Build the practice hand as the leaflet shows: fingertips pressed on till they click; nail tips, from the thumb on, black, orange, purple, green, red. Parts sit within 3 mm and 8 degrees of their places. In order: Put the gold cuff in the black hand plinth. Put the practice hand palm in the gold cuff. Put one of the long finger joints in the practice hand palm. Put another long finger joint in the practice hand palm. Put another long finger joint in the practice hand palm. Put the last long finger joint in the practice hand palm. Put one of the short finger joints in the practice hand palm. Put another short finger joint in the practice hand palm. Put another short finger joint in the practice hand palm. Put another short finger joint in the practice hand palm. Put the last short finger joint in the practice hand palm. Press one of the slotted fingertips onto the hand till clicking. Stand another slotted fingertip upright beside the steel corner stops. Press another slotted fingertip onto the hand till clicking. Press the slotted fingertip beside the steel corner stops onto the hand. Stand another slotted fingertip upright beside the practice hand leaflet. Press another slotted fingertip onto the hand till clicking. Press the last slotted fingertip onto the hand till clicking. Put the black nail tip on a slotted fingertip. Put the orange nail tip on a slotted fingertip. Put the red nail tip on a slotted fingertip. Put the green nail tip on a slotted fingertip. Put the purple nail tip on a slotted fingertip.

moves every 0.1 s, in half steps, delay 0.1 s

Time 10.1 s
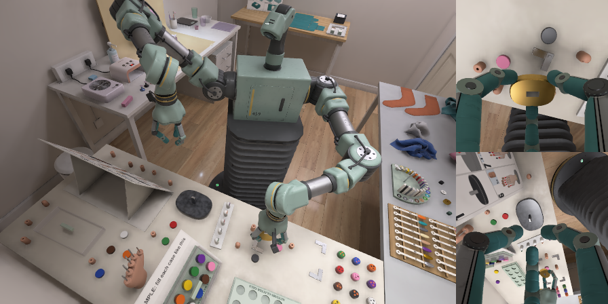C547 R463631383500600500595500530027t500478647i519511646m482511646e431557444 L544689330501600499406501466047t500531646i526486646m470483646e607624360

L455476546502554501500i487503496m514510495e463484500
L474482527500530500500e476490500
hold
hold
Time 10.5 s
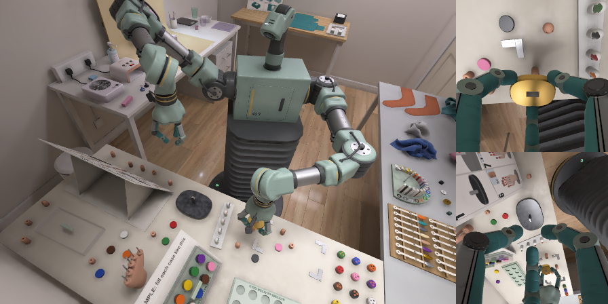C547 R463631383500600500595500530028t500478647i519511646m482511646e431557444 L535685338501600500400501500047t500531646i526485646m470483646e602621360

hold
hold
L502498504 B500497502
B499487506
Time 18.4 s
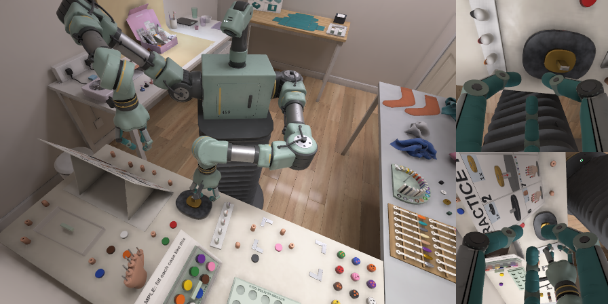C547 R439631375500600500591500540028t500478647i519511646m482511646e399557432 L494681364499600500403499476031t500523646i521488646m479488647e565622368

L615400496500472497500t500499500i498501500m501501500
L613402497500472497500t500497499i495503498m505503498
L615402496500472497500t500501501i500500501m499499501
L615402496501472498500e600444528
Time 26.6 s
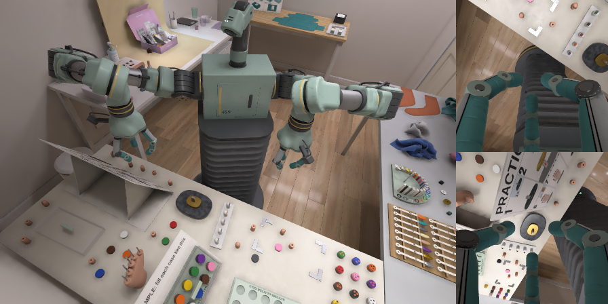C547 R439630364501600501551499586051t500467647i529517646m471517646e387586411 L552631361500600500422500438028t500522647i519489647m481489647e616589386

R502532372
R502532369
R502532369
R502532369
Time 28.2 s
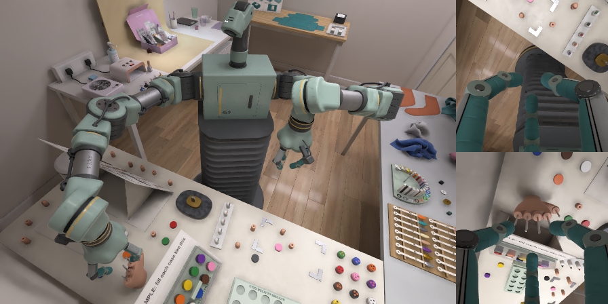C547 R439657298500600500551500586051t500466647i529517646m471517646e426599368 L552631361500600500422500438028t500522647i519489647m481489647e616589386

hold
R498506506500504500500
R495514509
R495524509500504500500
R498530506
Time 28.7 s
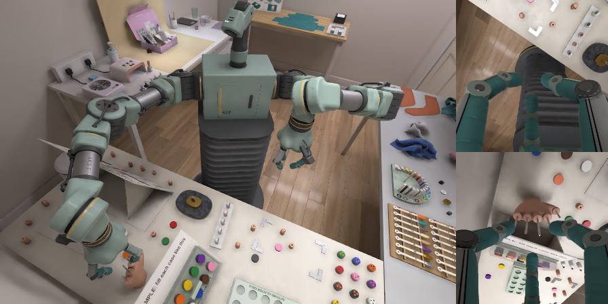C547 R439659298500600500552500585051t500466647i529517646m471517646e425599368 L553631361500600500422500438028t500522647i519489647m481489647e616589386

R500538506
R502544504
R502552504
R502558504
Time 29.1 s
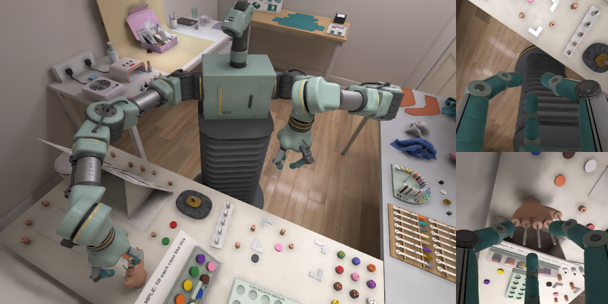C547 R438666298500600500553500585051t500466647i529517646m471517646e424603368 L552631361500600500422500438028t500522647i519489647m481489647e616589386

R500562503
R500562503
R502560504
R502554504499500502500
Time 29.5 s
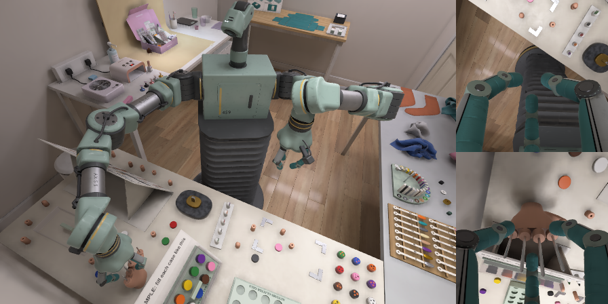C547 R438676298500600500553500585051t500466647i529517646m471517646e423608368 L552631361500600500422500438028t500522647i519489647m481489647e616589386

R502544504
R502532504t500504500i497498500m503498500
R502518504t500505500i496498500m504498500
Rt500505500i496498500
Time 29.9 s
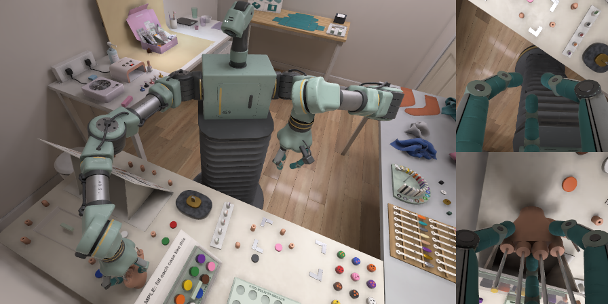C547 R438684298499600500553500585049t500468647i528516646m472517646e422613367 L552631361500600500422500438028t500522647i519489647m481489647e616589386

Rt500505500i496498500m504498500
Rt500505500i496498500m503498500
Rt500505500i496497500m503498500
Rt500505500i496497500m503498500
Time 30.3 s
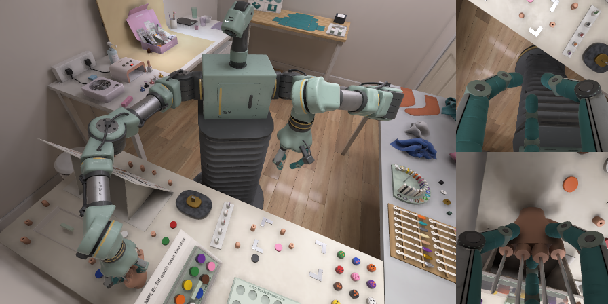C547 R438685298499600500553501585038t500475647i523514646m476514646e422614367 L552631361500600500422500438028t500522647i519489647m481489647e616589386

Rt500505500i496497500m499500500
Rt500500499i496498500m499500500
Rt500499500i496498500
Ri495498500
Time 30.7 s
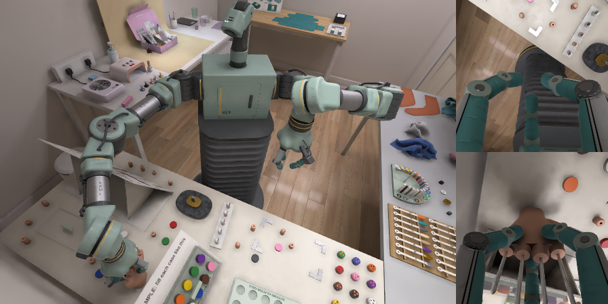C547 R438685298499600500553501585033t500477646i519511647m475515647e422614367 L552631361500600500422500438028t500522647i519489647m481489647e616589386

Rt500503500i497499499m503498499
Rt500506498i495498497m506497498
Rt500504499i497499498m505498499
Rt500503499i496498498m506497498
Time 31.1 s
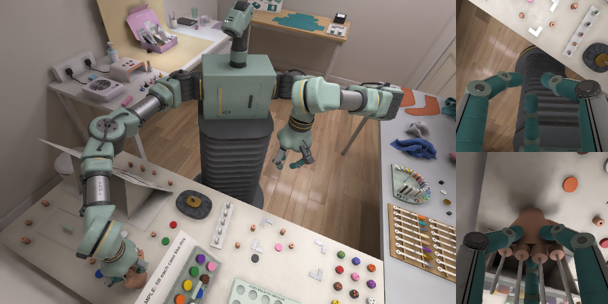C547 R438685298499600500553501585029t500479646i517509646m476514646e422614367 L552631361500600500422500438028t500522647i519489647m481489647e616589386

Rt500503499m507496498
R502494504i495499498
R502480507500494500500
R507466514500482500500
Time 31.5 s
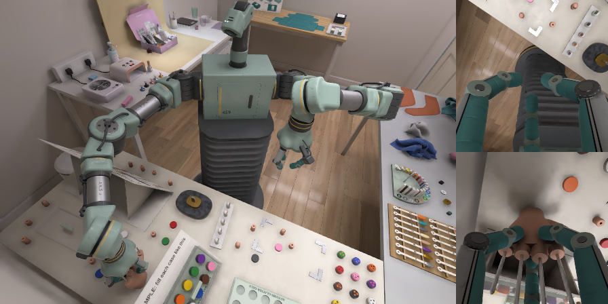C547 R438684298499600500553500585028t500480646i517508645m476514646e422614367 L552631361500600500422500438028t500522647i519489647m481489647e616589386

R518454531500456500500t500503499m508495497
R529450552500430500500t500504498i495500498m509494496
R536456565500412500500t500505498i494500498m510494496
R541464569500402500500e469460526
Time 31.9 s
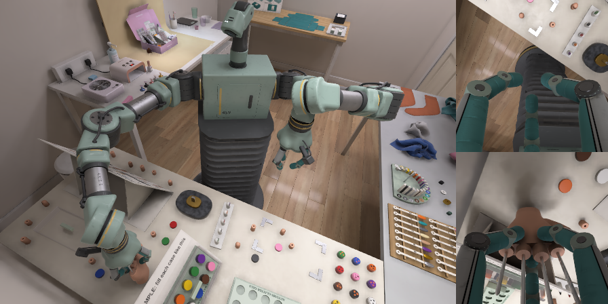C547 R441678303499600500529500596027t500480646i515508645m476514647e419609369 L552631361500600500422500438028t500522647i519489647m481489647e616589386

R539474568500398500500
R537480564503396500500m510493495
R534484561503396500500i494501498
R534484558503396500500
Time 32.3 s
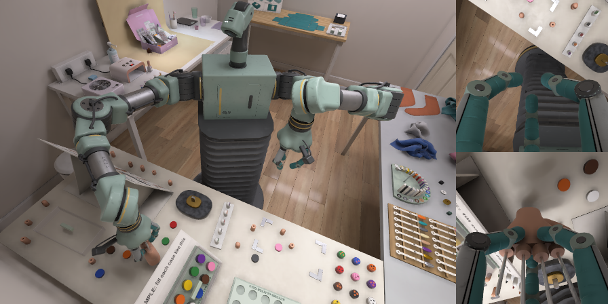C547 R447675314499600500472500596026t500481645i515508645m476514646e413603374 L552631361500600500422500438028t500522647i519489647m481489647e616589387

R533484557501396498500
R532484554500396500500
R531486553500396500500i495501499
R531486553500396500500
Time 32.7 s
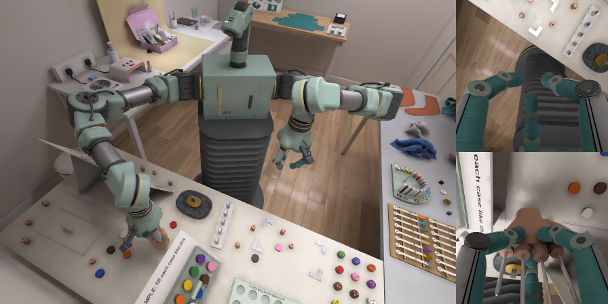C547 R452673323499600500423500564026t500481645i515508645m476513646e410600377 L552631361500600500422500438028t500522647i519489647m481489647e616589387

R529486552501396498500
R529486552503396500500
R529486552502396501500
R529486552502396501500i494502498
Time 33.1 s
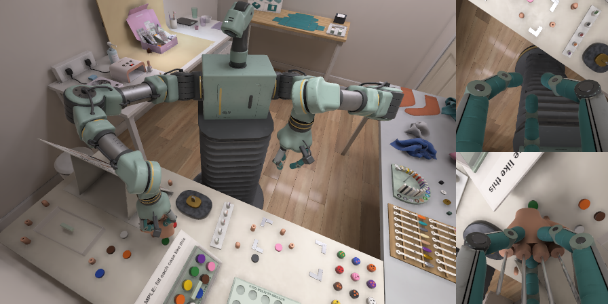C547 R457671331500600500401500510026t500481645i515508645m476513646e408598380 L552631361500600500422500438028t500522647i519489647m481489647e616589387

R529486552500396500500
R529486552501396498500
R529486552501394498500t500504498i495497497m510495496
R531486553502394501500
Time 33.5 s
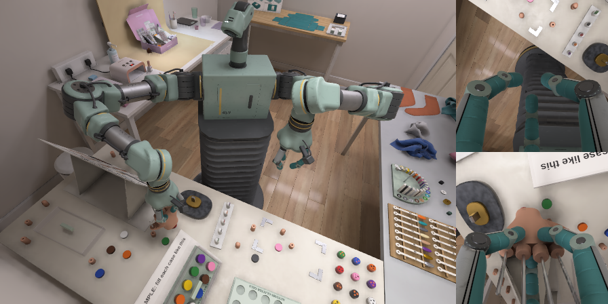C547 R461670339500600500412499453026t500481645i514509645m476513646e407595381 L552631361500600500422500438028t500522647i519489647m481489647e616589387

R531486553500396500500e510478501
R532486554502396501500
R534484556501396498500i494500498
R534484558500396500500m509494496
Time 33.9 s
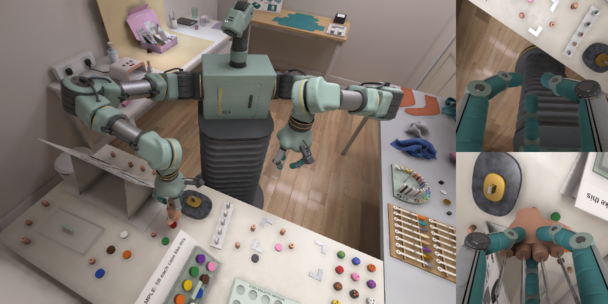C547 R466668347499600500453499412025t500482645i515506644m476514646e407592382 L552631361500600500422500438028t500522647i519489647m481489647e616589386

R534484561500396500500i494501498m509493496
R537484564502396501500
R541484569502396501500
R542482573502400501500
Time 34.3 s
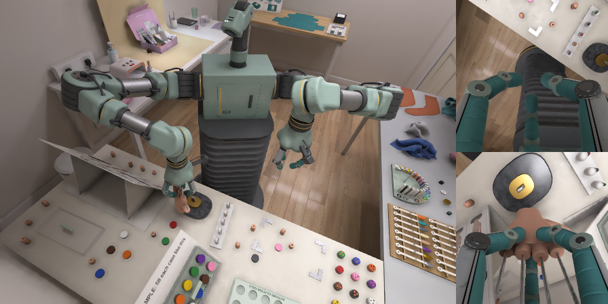C547 R472666357499600500510500401025t500482645i514507644m476513646e409589383 L552631361500600500422500438028t500522647i519489647m481489647e616589386

R539484568501416498500i495501498
R533486557501436498500
R521490537500462500500m510494496
hold
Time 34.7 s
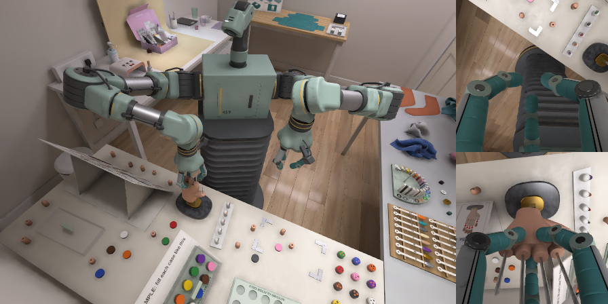C547 R478664367500600500554500416025t500482645i514507644m476513646e412586382 L553631361500600500422500438028t500522647i519489647m481489647e616589386

R503494508500494500500
hold
hold
Ri494502499
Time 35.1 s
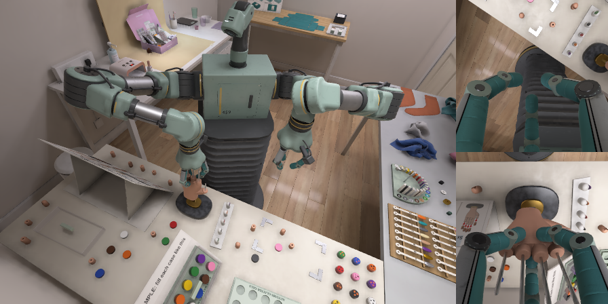C547 R478664369500600500558500418025t500482645i514507644m476513646e413585381 L553631361500600500422500438028t500522647i519489647m481489647e616589386

R502498504500500497500
R505502504498500493500
R506506505497500492500
R505510504497500492500
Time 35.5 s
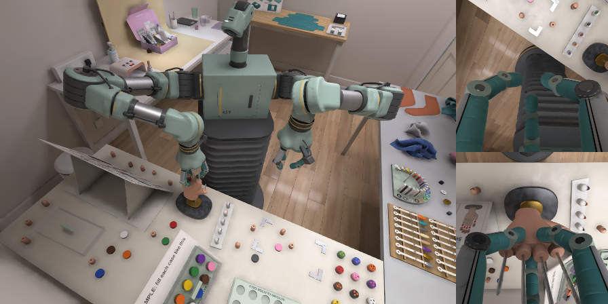C547 R479664369502600499558499418025t500482645i514507645m476514646e412586382 L553631361500600500422500438028t500522647i519489647m481489647e616589386

R503512503
R502512501e503506497
R502510501
R502510501
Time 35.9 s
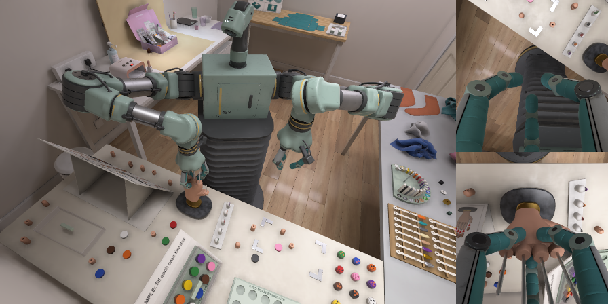C547 R479667369505600498558496418025t500482645i514507645m475513646e410588382 L552631361500600500422500438028t500522647i519489647m481489647e616589386

R500506503
R500504503
hold
hold
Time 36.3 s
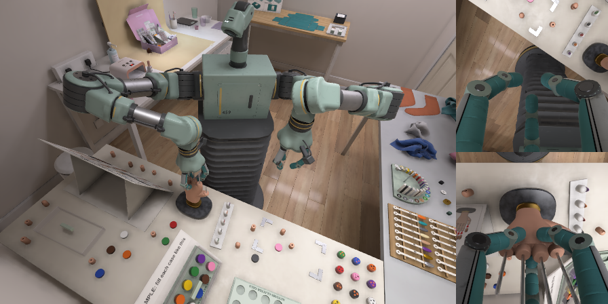C547 R479669369505600498558496418025t500482645i514507645m475513646e411588381 L553631361500600500422500438028t500522647i519489647m481489647e616589386

hold
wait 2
R502508504
R502522504
R500532503t500502500i494503498
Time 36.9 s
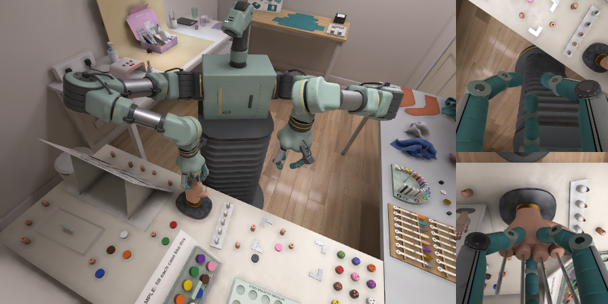C547 R479670369505600498558496418025t500482645i514507645m475513646e411589381 L553631361500600500422500438028t500522647i519489647m481489647e616589386

R500534503i496501498m508495497
R502524501t500501500i499501500m503498499
Rt500499499i501500500m500501500
Rt500498499i502501500m499501499
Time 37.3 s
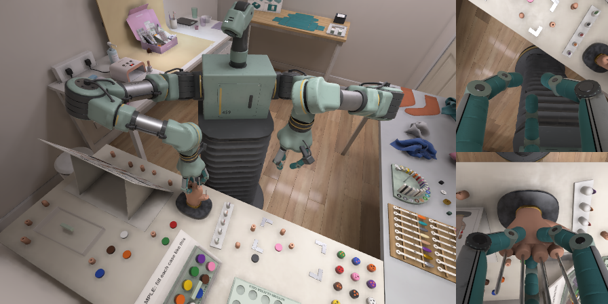C547 R479675369505600498558496418026t500482645i514508645m474514647e411592379 L552631361500600500422500438028t500522647i519489647m481489647e616589386

Rt500496500i503502501m498502500
Rt500495500i504503500m497502499
R500498503t500486501i514509501m490506500
Rt500487501i514508501m493504500
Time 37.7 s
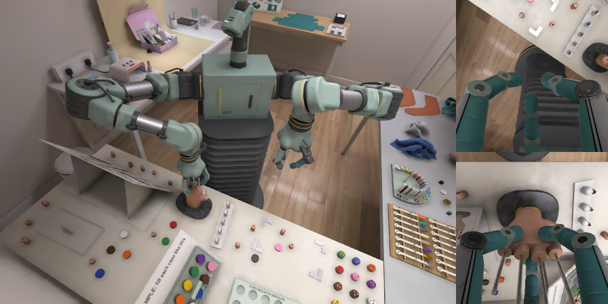C547 R479675369505600498558496418034t500477645i517509645m472516646e411592379 L553631361500600500422500438028t500522647i519489647m481489647e616589386

Rt500490501i512507501m497502500
Rm502499501
R500494503t500503501i496498501 L503498503
R502482501t500511500i490495500m510495500 L516498509500498500500
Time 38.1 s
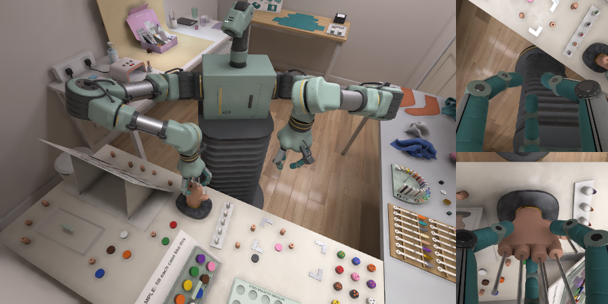C547 R479675369505600498558496418055t500465646i530517646m467518647e411592379 L553631361500600500422500438028t500522647i519489647m481489647e616589386

R502462501t500511500m511494499 L532498517500496500500
R500432500t500505500i495497500m511494500 L562496529500492500500e553514530
R497406503t500504500i496498500m505497500 L587496540500486500500
R490386502499502502500m504498500 L606496549500482500500
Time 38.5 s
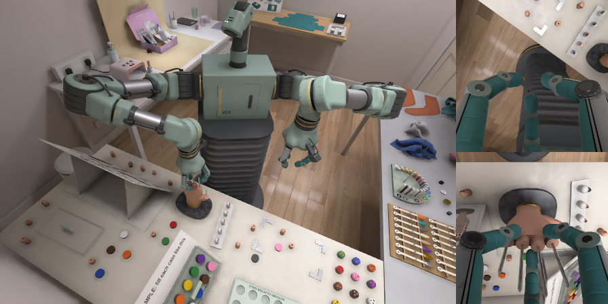C547 R479669369505600498558496418033t500475646i521512646m478513647e411589381 L558631364500600500424500436028t500522647i519489647m481489647e620589389

R483378501500508503500t500504499i496497498m503498498 L615498554500478500500
R474388496500534503500t500499500i500499500m501500500 L615498554500478500500
R466408497503560503500t500500501m501500500 L606498552500480500500
R457432495503580503500t500500501i501501501m500500501e482472540 L585498542501486498500
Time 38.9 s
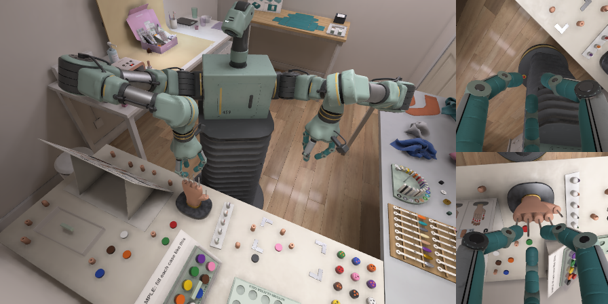C547 R476650368503600498549496413028t500478646i519510646m481511646e408580388 L577630372500600500432500427028t500522647i519489647m481489647e635592401

R451452492505590504500e480480536 L560498531501490498500
R446474493505590504500 L535498517
R446494493505586504500
R457514495503572503500 L505498504
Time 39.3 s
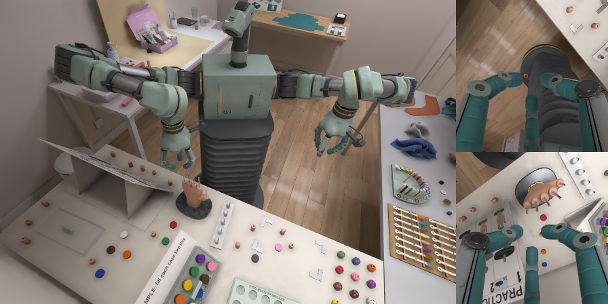C547 R468643367501600499502499400028t500478647i519511647m481511647e404577395 L587631377500600500436500423028t500522647i519489647m481489647e643594411

R471524496502554501500
R486522501502532501500
hold
hold
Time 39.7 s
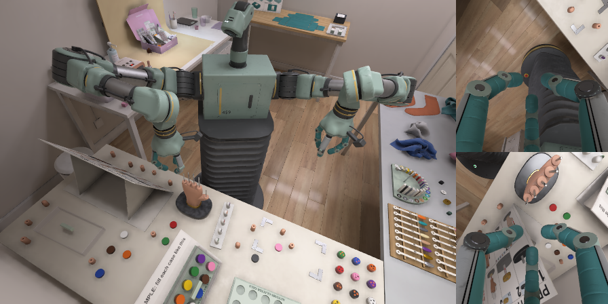C547 R463646366500600500473500404028t500478647i519511647m481511647e400580396 L587631377500600501436501423028t500522647i519489647m481489647e644594412

hold
hold
R499498502
hold
L499498502
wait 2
B497498497
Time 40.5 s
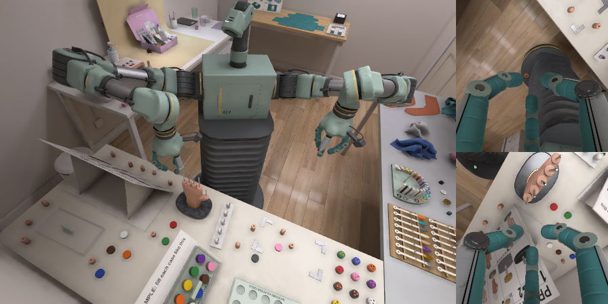C547 R463647366500600501472500404028t500478647i519511647m481511647e400580396 L587631377500600501436501423028t500522647i519489647m481489647e643594411

L497498503 B488493489
B475487478
L490492512 B463481468
B454476460
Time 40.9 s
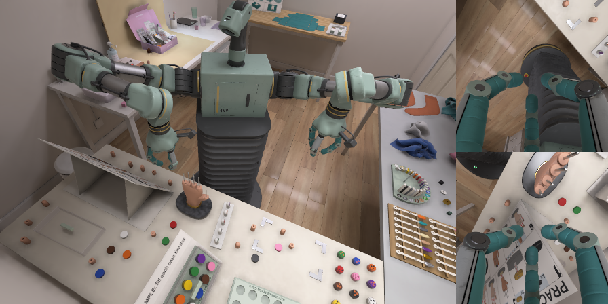C547 R456647374499600501468501405028t500478647i519511647m481511647e395580405 L580632379500600501433501426028t500522647i519489647m481489647e638594412

B449473455
B447473453
B450475456
B457478462
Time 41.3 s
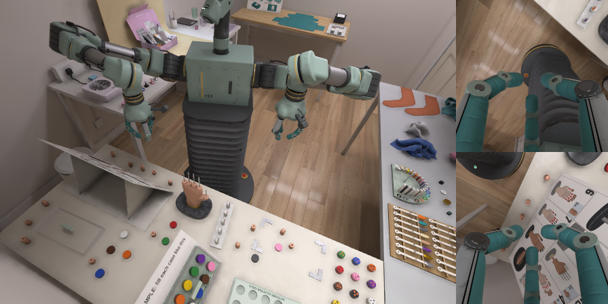C547 R429647406500600500455500410028t500478647i519511647m481511647e375580442 L553630395501600500423501436028t500522647i519489647m481489647e618593417

B467482470
B478488480
B491495491
hold
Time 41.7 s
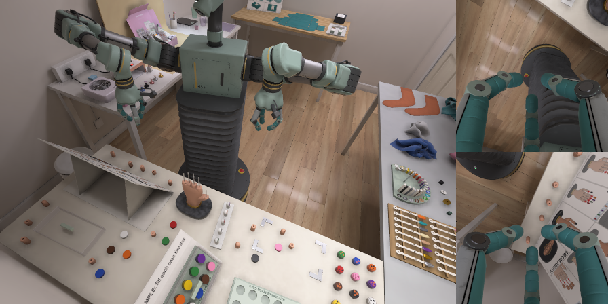C547 R417647426500600500448500414028t500478647i519511647m481511647e365580469 L539630404501600500418501442028t500522647i519489647m481489647e604594422

hold
hold
hold
hold
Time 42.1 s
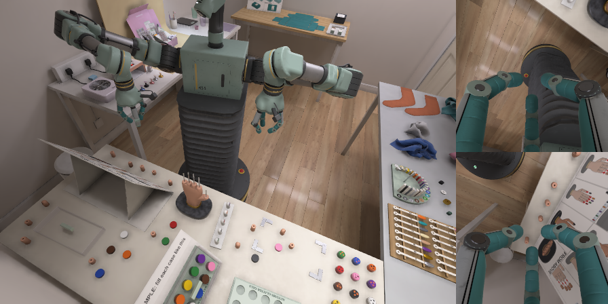C547 R418647423500600501449501414028t500478647i519511647m481511647e365580469 L540631402500600501418501442028t500522647i519489647m481489647e604594422

hold
hold
hold
R500514494
